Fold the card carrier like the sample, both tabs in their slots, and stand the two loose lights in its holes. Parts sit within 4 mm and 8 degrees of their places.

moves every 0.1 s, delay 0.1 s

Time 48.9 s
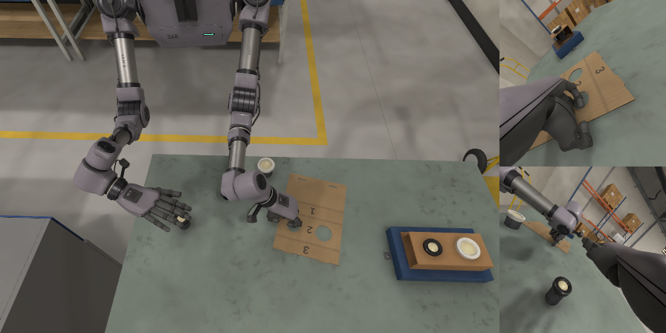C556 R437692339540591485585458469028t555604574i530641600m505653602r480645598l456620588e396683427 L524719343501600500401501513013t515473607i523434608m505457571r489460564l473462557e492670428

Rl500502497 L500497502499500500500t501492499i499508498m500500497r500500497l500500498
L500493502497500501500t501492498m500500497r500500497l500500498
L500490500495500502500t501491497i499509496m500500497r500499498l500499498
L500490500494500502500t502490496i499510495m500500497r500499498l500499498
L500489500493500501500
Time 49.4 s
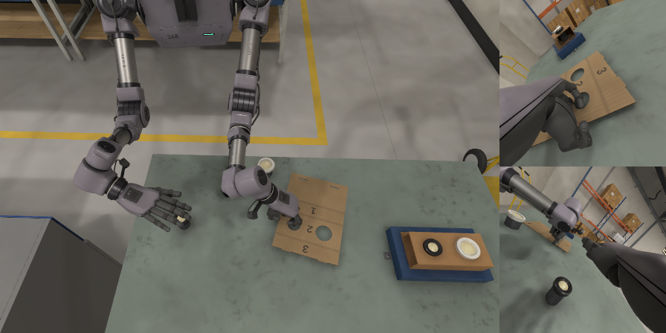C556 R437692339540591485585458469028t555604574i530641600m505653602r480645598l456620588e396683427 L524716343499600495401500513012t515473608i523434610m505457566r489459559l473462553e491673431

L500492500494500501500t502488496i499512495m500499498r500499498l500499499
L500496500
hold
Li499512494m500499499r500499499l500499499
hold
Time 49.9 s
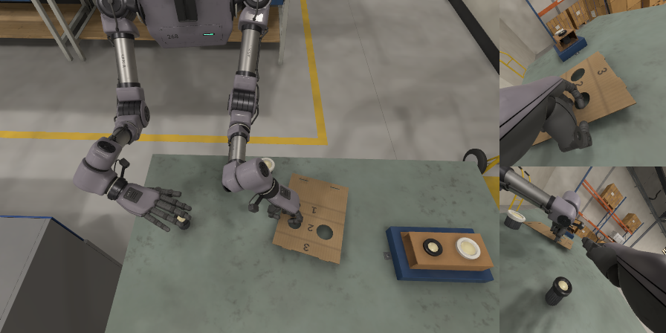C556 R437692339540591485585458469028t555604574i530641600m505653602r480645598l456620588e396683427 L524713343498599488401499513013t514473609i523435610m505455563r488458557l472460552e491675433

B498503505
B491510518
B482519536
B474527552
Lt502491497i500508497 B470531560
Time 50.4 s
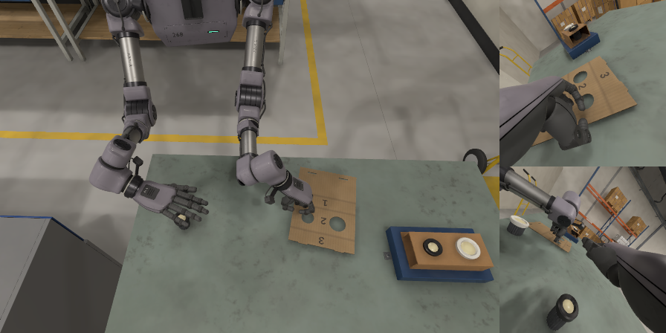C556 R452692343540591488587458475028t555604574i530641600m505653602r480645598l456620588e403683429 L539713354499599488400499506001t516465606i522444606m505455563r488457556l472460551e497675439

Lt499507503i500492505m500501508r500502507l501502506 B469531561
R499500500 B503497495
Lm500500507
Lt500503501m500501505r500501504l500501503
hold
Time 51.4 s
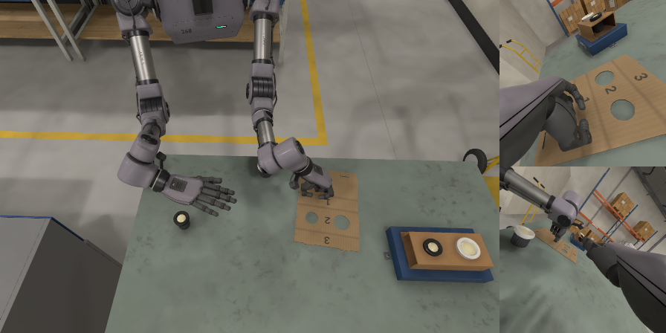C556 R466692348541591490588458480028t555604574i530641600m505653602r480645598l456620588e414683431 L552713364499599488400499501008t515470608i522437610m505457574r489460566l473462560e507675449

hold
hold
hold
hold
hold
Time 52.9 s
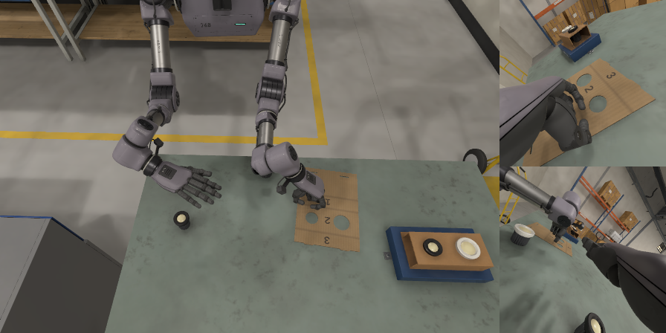C556 R454692358538591481581458460028t555604574i530640601m505653602r480645598l456619589e422683451 L541713353497599489403499524008t515470608i522437610m505457574r489460566l473462560e517675446

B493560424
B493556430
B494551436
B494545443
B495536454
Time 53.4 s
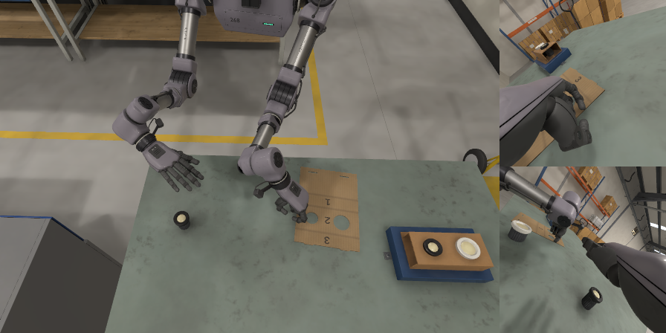C556 R443692372532591472569458441028t555604574i530640601m505653602r480645598l456620588e436683469 L527713345494599490412500547008t515470608i522437610m505457574r489460566l473462560e527675441

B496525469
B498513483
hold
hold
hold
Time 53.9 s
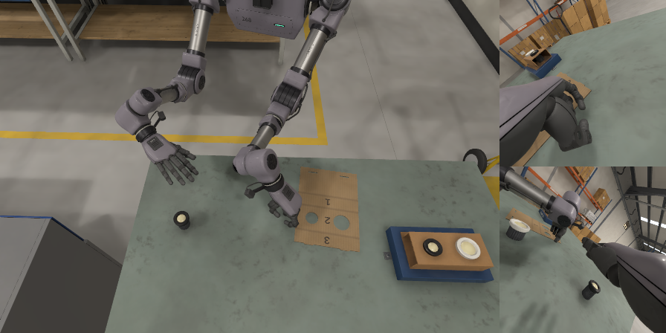C556 R441692375530591470565458437028t555604574i530640601m505653602r480645598l456620588e440683473 L523713343493599490415499553008t515470608i522437610m505457574r489460566l473462560e529675439

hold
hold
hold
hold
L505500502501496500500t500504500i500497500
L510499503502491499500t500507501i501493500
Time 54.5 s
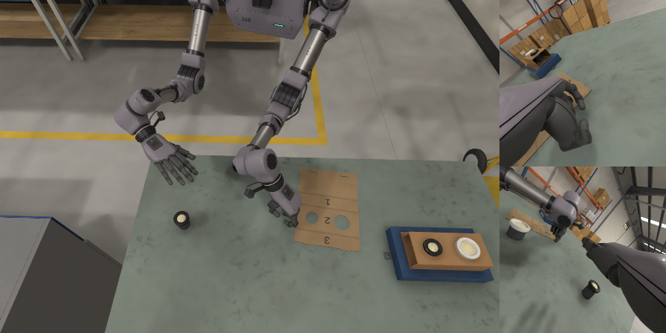C556 R441692375530591470565458437028t555604574i530640601m505653602r480645598l456620588e440683473 L523713343493599490415499553008t515470608i522437610m505457574r489460566l473462560e529675439

L514498504503487498500t500510500i501490500
L516498505503484498500t500509500i501491500
L518498505503483499500
L518499506504483499500t500503500
L518498506504484498500i500499500
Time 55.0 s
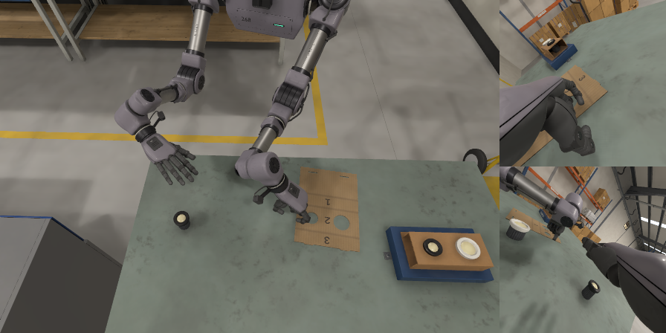C556 R441692375530591470565458437028t555604574i530640601m505653602r480645598l456620588e440683473 L530712346497600493405499531025t515481608i523426610m505457574r489460566l473462560e530672435

L517499506504484498500
L515499505503486498500
L512499503503489499500
L507499502502494500500
hold
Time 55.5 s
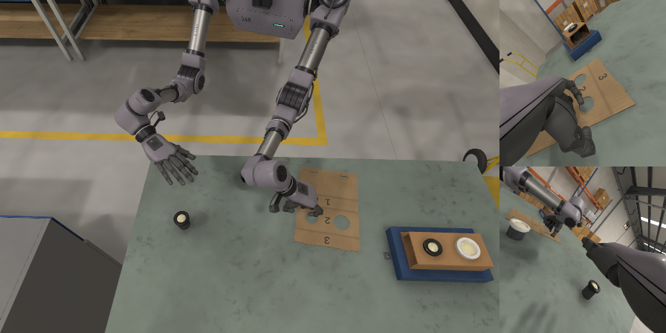C556 R441692375530591470565458437028t555604574i530641601m505653602r480645598l456620588e440683473 L539712349501600499400501504027t515483608i523425610m505457574r489460566l473462560e533667429

hold
hold
L499507500
L499515500
L499516501
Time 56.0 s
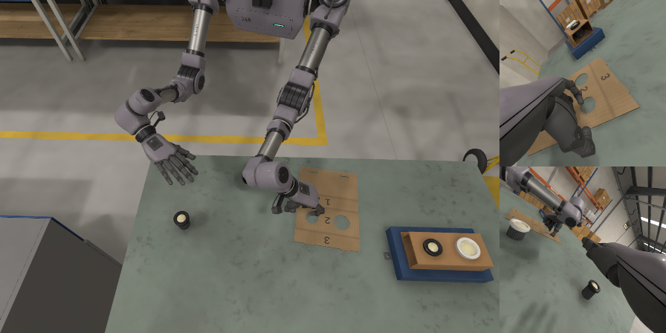C556 R441692375530591470565458437028t555604574i530641600m505653602r480645598l456620588e440683473 L539713349501600500400501503027t515483608i523425610m505457574r489460566l473462560e533667429

L500513500
L500509500
L500506500
Rl500500499 L500504500
L500504500500500500500
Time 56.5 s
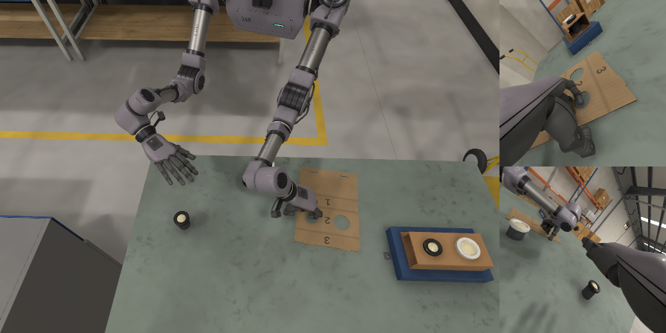C556 R441692375530591470565458437028t555604574i530641600m505653602r480645598l456621587e440683473 L539718349501600500400501503027t515483608i523425609m505457574r489460566l473462560e533667429

Rl500500499
Rl499503496 Li500499501
Lt501497501i500501501
Lt501494501i500505501
Lt500490501i499508501
Lt500489500i499510500
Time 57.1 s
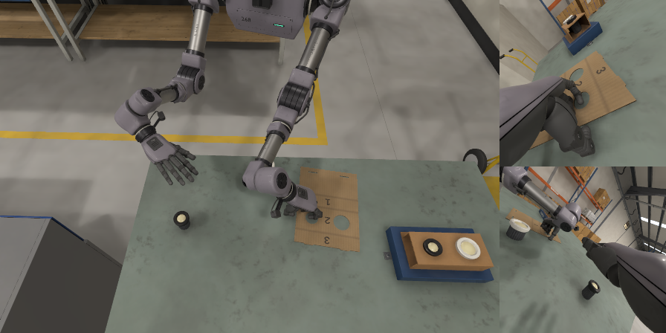C556 R441692375530591470565458437028t555604574i530641600m505653602r480645598l456620589e440683473 L539718349501600499400501503021t515479608i523428609m505457574r489460566l473462560e533667429

Lt501500500i500501500
Lt501497499i500504498m500500498r500499498l500500498
L500503502t501500500i500501499m500500497r500500497
L500499502500500500500t500498500i500502500m500500497r500500497l500500497
L500494502498500500500t500498500i500503500m500500497r500500498
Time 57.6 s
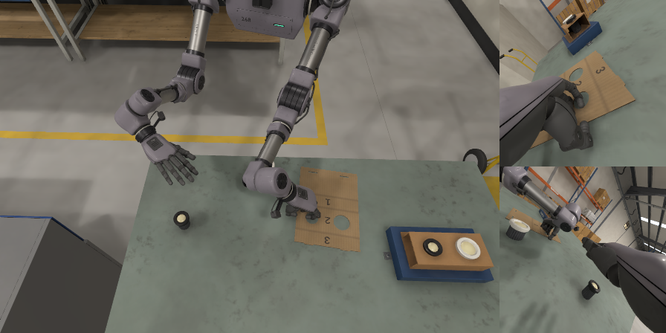C556 R441692375530591470565458437028t555604574i530641600m505653602r480645598l456620588e440683473 L539719349501600499400501503013t516474607i523434608m505457572r489460564l473462558e533667429

L500491501496500500500t500497500
L500490500494500501500t500496499i499505498r500499499
L500489500493500501500t501495499m500499499r500499498l500499499
L500490501494500501500t501494498i500506497m500499498l500499498
L500494500496500501500t501493498i500507497r500500498
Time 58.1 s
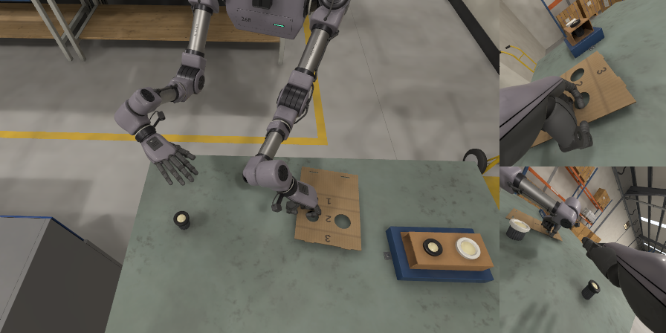C556 R441692375530591470565458437028t555604574i530641600m505653602r480645598l456620588e440683473 L539714349499600491400500503013t515473608i523434609m505456569r489459561l473462556e533672433

Lt501492498i499508497m500500498
Lt501492497m500500498l500500499
Lt501491497i499509496r500499499
Lt501490496i499510495m500500498r500499498l500499498
L498499502500505499500
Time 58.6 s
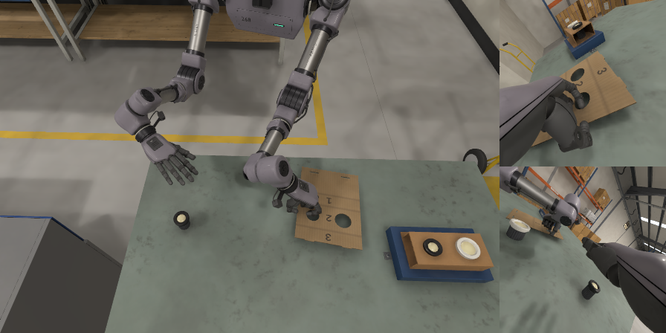C556 R441692375530591470565458437028t555604574i530641600m505653602r480645598l456620588e440683473 L539713349499599488400499503013t515473608i523434610m505456566r488458559l473461553e533673434

L495499503500510499500t502488496i499511495
L493501505500514500500
L492501505500517500500t502488495i499512494m500499498r500499499l500500499
L491500505500518500500
L490500505500518500500
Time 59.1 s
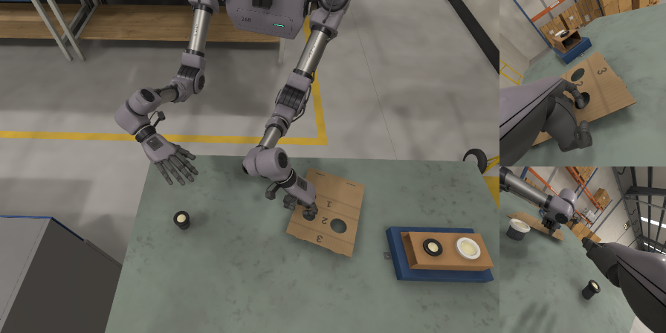C556 R441692375530591470565458437028t555604574i530641600m505653602r480645598l456620588e440683473 L536713351497599489403500525013t515473609i523434610m505455564r488457557l472460552e533679440

L490500504500518500500
L491500504500518500500
L491500505500519500500
L491501505500519500500
L491501505500518500500
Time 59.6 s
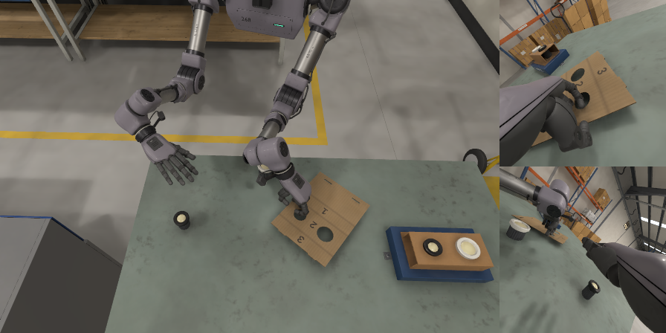C556 R441692375530591470565458437029t555604574i530641600m505653602r480645598l456620588e440683473 L530713353493599491419499559013t515473608i523434610m505455563r488457557l472460551e532686449

L491500505500518500500
L490500505500518501500
L490500504500518501500
L491500504499518500500
L491500505499518500500
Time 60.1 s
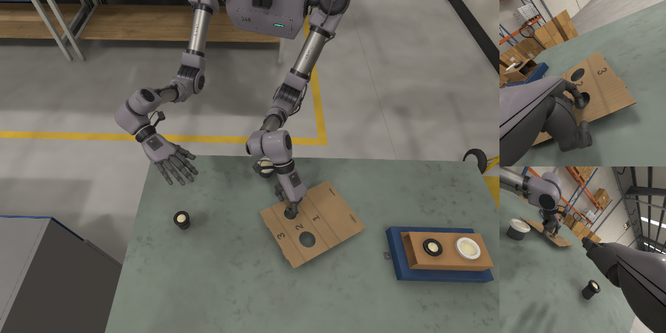C556 R441692375530591470565458437029t555604574i530641600m505653602r480645598l456621588e440683473 L525713356490599494443499582013t515473608i523434610m505455563r488457557l472460551e532690455

L491500505500518500500
L491500504500519500500
Rl500500499 L491500504500518500500
R501502500 L491500505500518500500
R503512499501498502500l500500499 L491500505500518500500
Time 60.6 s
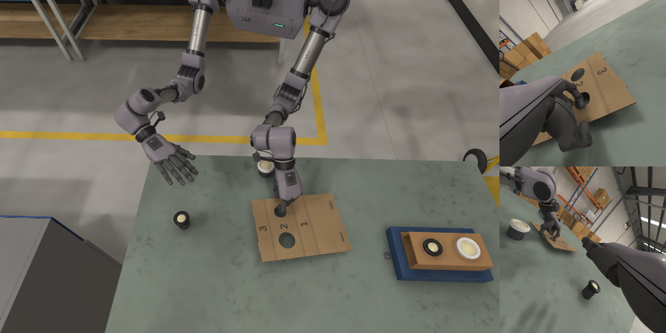C556 R441692375530591470565458437029t555604574i530641600m505653602r480645598l456619589e440683473 L520713359489599497474500597013t515473608i523434610m505455563r488457557l472460551e533692459

R506524498503495503500l499503496 L491500505500518501500
R510534496504493505500 L491500504500518501500
R512540495505492506500i500501499 L491499504500519500500
R514542494505493506500 L491499505500518500500
R515541494504494505500 L490500505500518500500
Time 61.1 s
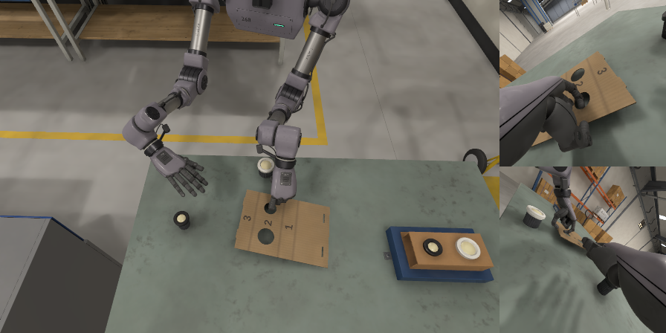C556 R446710374525595481575468442029t555604574i530642599m505653602r480645598l456620589e445680468 L515713361488599501508500600013t515473608i523434610m505455563r488457557l472460551e535693459

R516534493503496503500i500501498 L492500504501516500500
R518526492501498502500 L494499502500512500500
R524522488500499501500i500501499 L497499501500506501500
R532521486i500500499
R533513486i500501499
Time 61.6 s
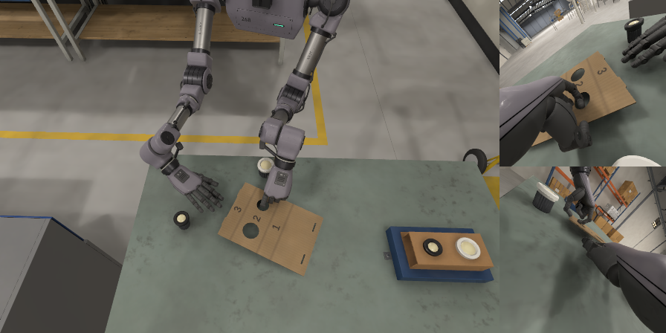C556 R458726369523596485579472445029t555604574i530641599m505653602r480645598l456620588e451674462 L512713363488599504525499597013t515473608i523434610m505455563r488457557l472460551e537693458

R527504488i500502497 L500501499500500500500
R516500492 L499503500
Ri500502497 L499505500
Ri500502497
L500502500
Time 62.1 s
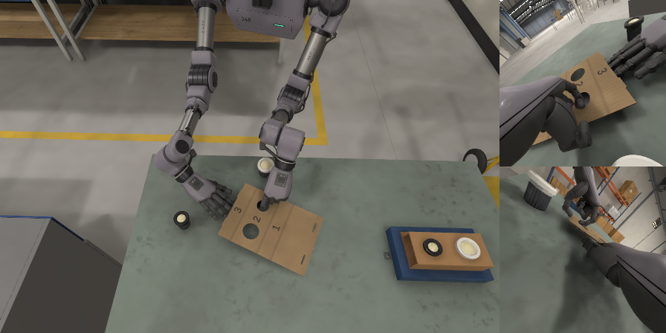C556 R466727365523596484579472445029t555604574i530641600m505653603r480645598l456620588e455671459 L512714363488599504525499597013t515473608i523434610m505455563r488457557l472460551e537693459

hold
Rm500501499
Lt502491497i499510496r500500499
Lt501497499i500503499
Lt500501500i500499500r500500501
Rm500501499 Lr500500501
L500499500t500502500i500498500
Rm500499500
Lt500504500i500496500m500501502r500501501l500501501
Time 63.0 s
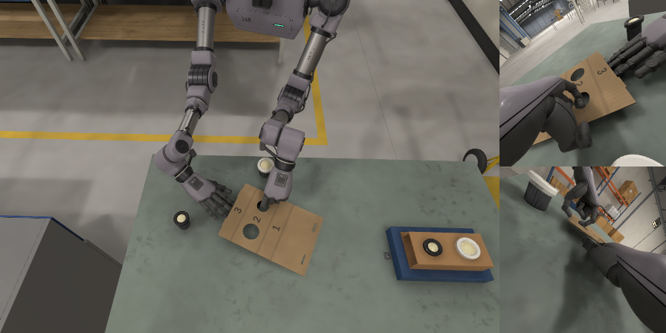C556 R466727365523596484579472445029t555604574i530641600m505654601r480645598l456620588e455671459 L512714363488599504525499597015t515474609i523433610m505455563r488457557l472460551e537693459

Lt500507502i500494500m500501505r500502504l500501504
Lt501509500i501491500m500502507r500502506l500502505
Rm500501500 Lt501510504i501490504m500501507r500501506l500501505
Lt500511508i500492507m500500506r500501504l500501504
Lt500511512i501490512r500501503
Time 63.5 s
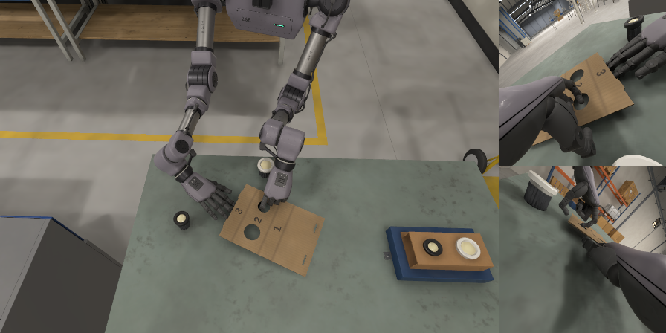C556 R466727365523596484579472445029t555604574i530641600m505654602r480645598l456620588e455671459 L512714362488599504525499597032t516486612i524421613m505457571r489459564l473462557e537693459

Lt500511511i501490511
Lt500508506r500500501l500500501
Li500495502
hold
Lt500502500
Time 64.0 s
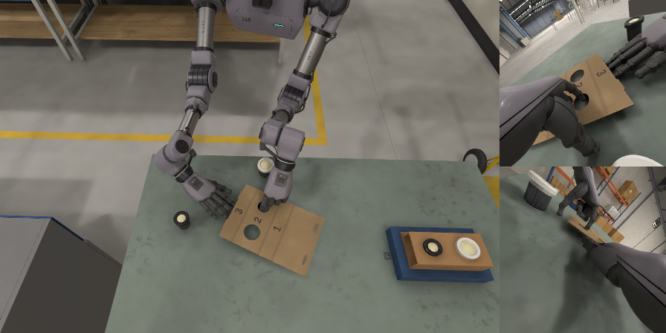C556 R466727365523596484579472445029t555604574i530641600m505653602r480645598l456620588e455671459 L512714362488599504525499597052t515499624i525408625m505456574r489460566l473463559e537693459

hold
Lt500501500
L500499500
Rl500500499 L500497500
L500491500
Rl500500499 L499486499
Rl499503496 L495485494502501504500
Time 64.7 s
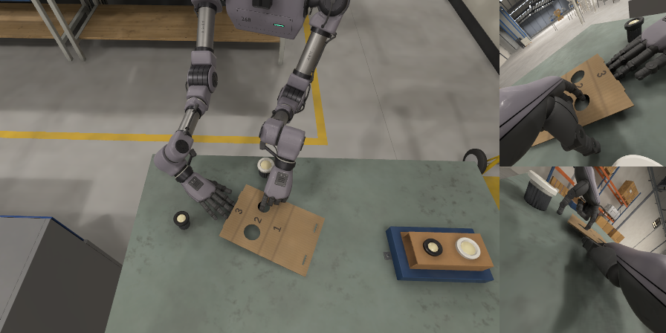C556 R466727365523596484579472445029t555604574i530641600m505653602r480645598l457619590e455671459 L512711363488599504525500597054t515501624i525407625m505456574r489460566l473463560e536692458

L490487487505502509500
L486490481506502514500
L484493477507501517500
L482497476508501518500
L482499476507502518500
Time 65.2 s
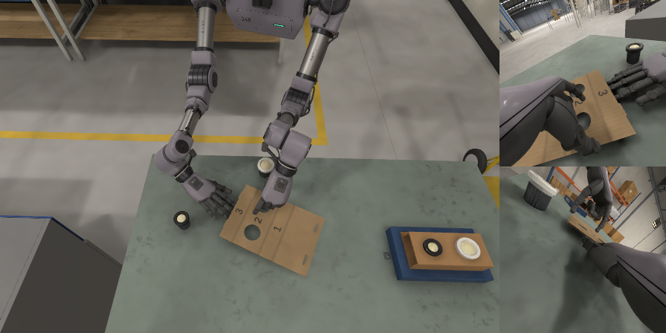C556 R466727365523596484579472445029t555604574i530641600m505653602r480645598l456620589e455671459 L506706356471595512528496596054t515501624i525407625m505456574r489460566l473463560e540688447

L484501479506502516500
L486503483505501513500
L492510490503500507500
L497517497501500503500
R500498501501500502500 L500519500
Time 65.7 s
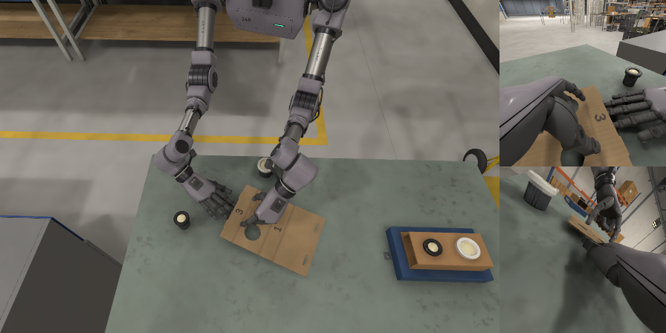C556 R466727365523596484579472445029t555604574i530641600m505653602r480645598l456620588e455671459 L497708346449583523532493594054t515501624i525407625m505456574r489460566l473463560e545681437

R499496501502501503500 L501517500
R500495500503501504500m500500499 L501515500
R500494500503500504500m500501498 L500514501
R501492500m500502497 L500511502
R503491499i500502497m500504496
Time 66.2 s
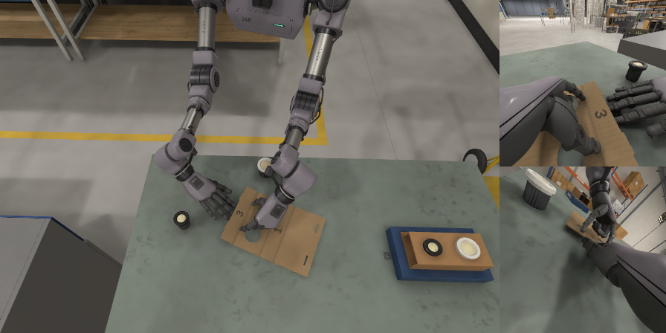C556 R465725365516598488580480443026t555604574i530641600m505649606r480645598l456620588e457671459 L497714346448583522532495595055t516502624i525408625m505456574r489460566l473463560e546682437

R505489498m500506493 Li500498501
R508487497 Lt498498501
R511488496i501505494m500508491 L500507503
R513490495i501505493m500510489 Lt498498500
R513492494i501505492m500511488 Lt499494500i500504500
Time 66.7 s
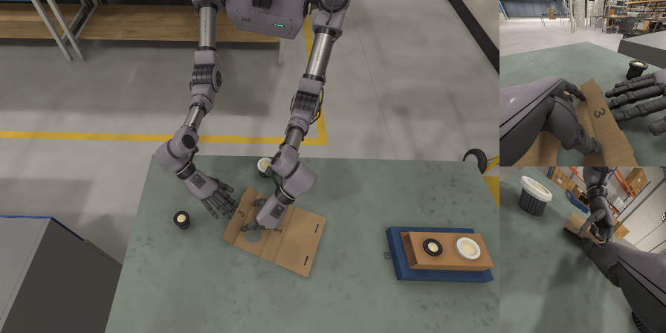C556 R467721365516598489580481443024t555604574i530639602m505647608r480645598l456620588e459670459 L498714345448583522532495595056t516502625i525406626m505456574r489460566l473463560e546682437

R513493494i501505492m500512487 Lt500483501i499516501m500500498r500499498l500499498
R514495494i501506491m500512486 Lt501471500i498528500m500500497r500500497l500500497
R513497495i501505492m500510487 Li498526499m500500497r500500497
R513499496i501505491m500510487 Lt501482500i499516499m500500497r500500497l500500498
R510500497i500502497m500511486 Lt500493500i500503500m500500497r500500497l500500498
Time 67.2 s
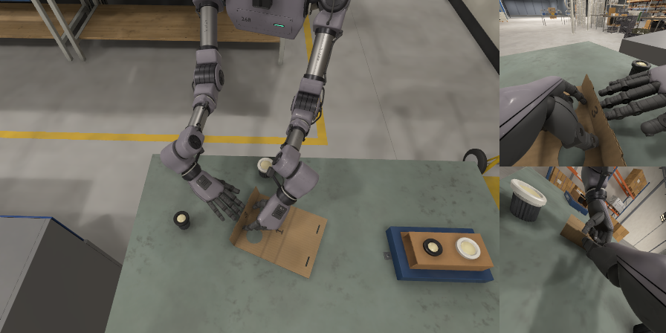C556 R472719362516598488580480443028t555604574i530643598m505650607r480645598l456620588e461668457 L499714345449583522531494595038t516491625i523420627m505456571r489460563l473463557e547682437

R500499502m500511485 Lt500498500i501495500m500500497r500500497l500500498
R489499507m500511485 Lt500501500i501492500m500500497r500500497l500500498
R483503509i500501498m500510485 Lt500504500i501490500m500500497l500499498
R479509511i500501498m500508488 L495508505t499506500i501491500m500499498r500499499
R475507512i500501498m500506490 L497503505t499506500i501493500m500500501r500499501l500499500
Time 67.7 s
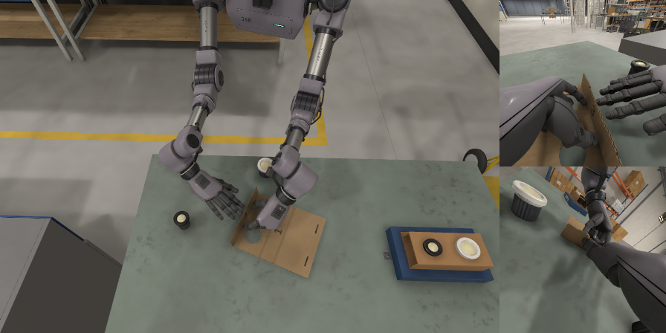C556 R470719363517598488580479443031t555604574i530642599m505656599r480645598l456620588e460669458 L498714345449583522532494595039t517491625i524418626m505456566r489460559l473462554e546682437

R471504513500500500500m500505491 L498497504i500496500m500500503r500499502l500500501
R463502515500501500500m500499502 L494492501501501500500t498503499i500497500m500501503r500500503l500500502
R457500516m500496506 L487488497501501501500t499504499i500496499m500500506r500501506l500501505
R453500517500501500500m500496506 L478488493501502503500m500500506
R453500518501502500500 L471491492501503504500i500498500r500501504l500500504
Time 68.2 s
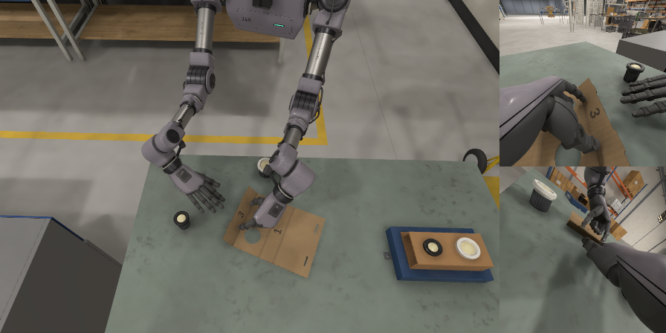C556 R450721371517598487579479443030t555604574i530641600m505657598r480645598l456620588e447676464 L494711345448582524533493594052t515499625i525408626m505457571r489460564l473462557e543679435

R453501519 L471494493502504503500l500500502
R453501518500501500500l500499500 L476496494501503502500
R453500517500501500500 L486498496501501502500
R454500518 L495500499500500501500
R454500518500502500500l499504495
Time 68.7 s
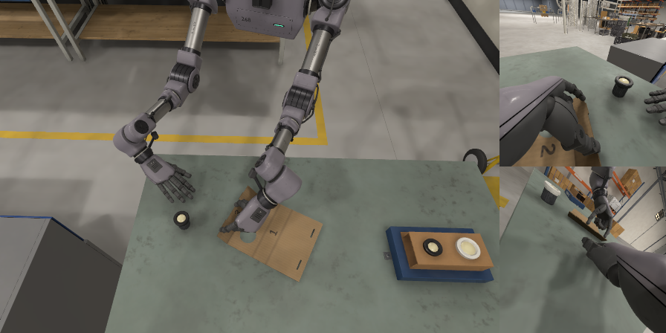C556 R428721380516598487578479441030t555604574i530641600m505656599r480645598l457618590e435677469 L482708342445579528538493592054t515500624i525407626m505456574r489460566l473462560e538671430

R457501517
R461501515
R469500512500501500500
R482500506
hold
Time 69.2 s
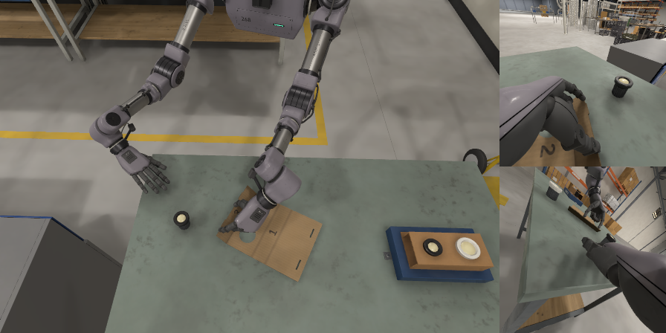C556 R406721388516598487576479439030t555604574i530641600m505656599r480645598l456620588e421674474 L482708342445579528538493592054t515500624i525407626m505456574r489460566l473462560e538671430

hold
R501500500
hold
hold
B500507501
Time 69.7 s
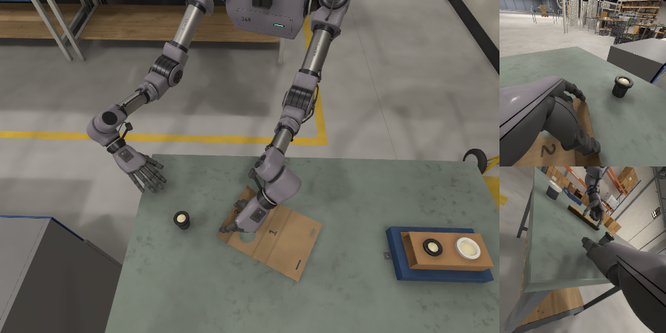C556 R405721388516598487576479439030t555604574i530641600m505656599r480645598l456620588e420674474 L482708342445579528538493592054t515500624i525407626m505456574r489460566l473462560e538671430

B500520503
B500535506
B500547508
B500556509
B500561509
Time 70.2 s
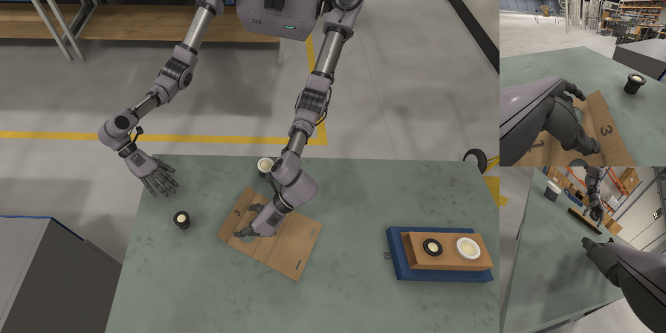C556 R422721381516598487577479440030t555604574i530641600m505656599r480645598l456620588e440674466 L501708337445579527536493593054t515500624i525407626m505456574r489460566l473462560e558671425

B500560509
B500557509
B500551508
B500541507
Rl500499500 B500529505
